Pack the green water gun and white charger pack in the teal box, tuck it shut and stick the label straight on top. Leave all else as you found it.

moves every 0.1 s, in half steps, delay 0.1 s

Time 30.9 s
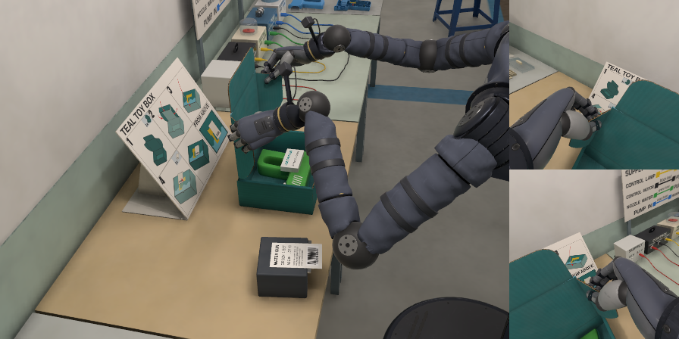C536 R497676602430562463453500588000t516540624i521555626m504552625r488548621l473549609e614677621 L479676537458562566584500554000t516458624i521444626m504446625r487450621l473448609e537694456

R501504460498532502500e465518465 L523504532502470500500t501487495i499511496
R508508457497526504500t500513495i499488496l500501500e477518471 L529508530504476501500
R519512459497516506500 L541512523506484503500
R531520461497508508500t500514494m501495498 L550520517507492505500t500486494i500514495m500505497
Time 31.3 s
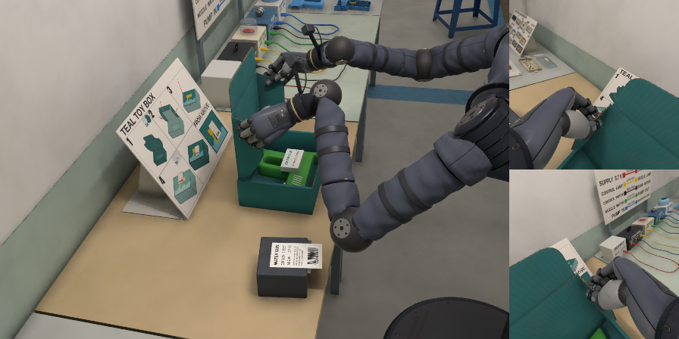C536 R499676599423559478472499596000t517541623i521558627m504554625r488548621l473549608e610679617 L483676540444559558572500570000t517457624i520440627m504444626r488451620l472447609e537695465

R541530465494500509500 L555530508509500506500
R546538468494496511500 L559538502509506506500
R548544470494494509500 L557544500507508505500e537530464
R543552473495494507500 L553550499507506505500e535526462
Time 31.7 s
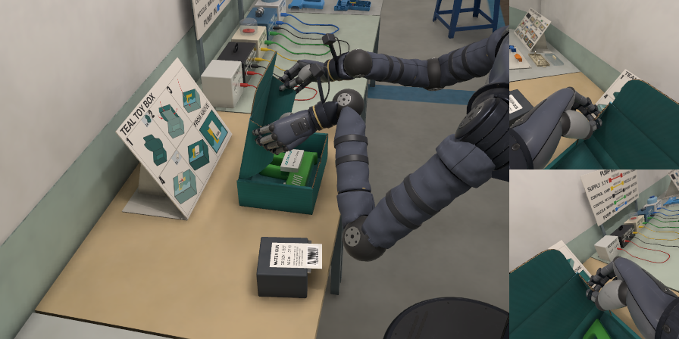C536 R511680595416550481477498597002t517541623i522559627m504556627r488548621l473550609e621689616 L495680537437550559569501573001t517457623i523438627m503443626r488450621l472447609e545702462

R539558476495494505500 L547558500506506503500
R536562478495494505500e557528498 L544562502504506501500
R532564481495494505500e555524498 L538564501504506501500
R527566484495494503500t500511496i498488496m500494497e554524495 L533566500504506501500
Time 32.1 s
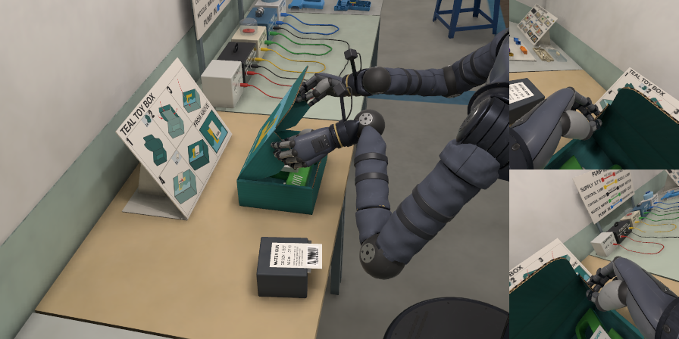C536 R519688592413544479476498597002t516540623i522559627m504556627r488548621l473550609e631693616 L504689535435544561569501573002t517457623i523439627m503443626r488450621l472447609e551706456

R522562488496494501500t500504499i499496499m500498499e546520492 L527560499504506501500
R518552489498496502500t501500500i500501500m500501500r500501500l500501500e538514492 L523552498504506501500
R513540494t501498500i501502500m500502500r500502500l500502500 L516540499
R507530497498498500500t501497500i500503500m500503500r500504500l500504500 L510528502t502485494i498514495m501506498r500501500
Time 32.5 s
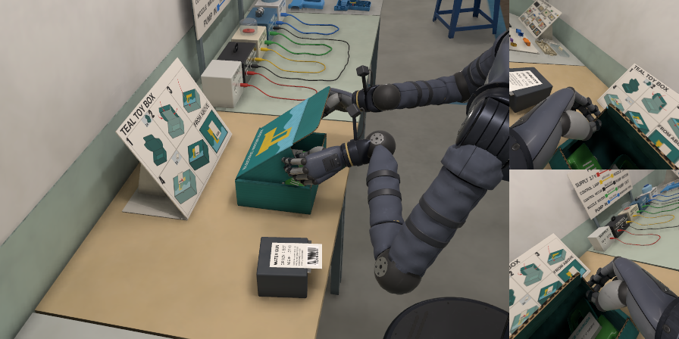C536 R525699590412541477475499597005t516539624i522561628m504557627r488549621l473550609e641698615 L510699533434540564569500572002t515458624i523440627m503443626r488449621l472447609e558709448

Rt500496500i500503500m500504500r500505500l500505500 L503518505498504498500
Rt499487500i500513499m500511499r500515501l499514501
Rt499479500i499516497m501524499r500524501l499523501
Rt499477501i498519496m501528497r500529500l500525501 Lt503485494i498512496r500503499
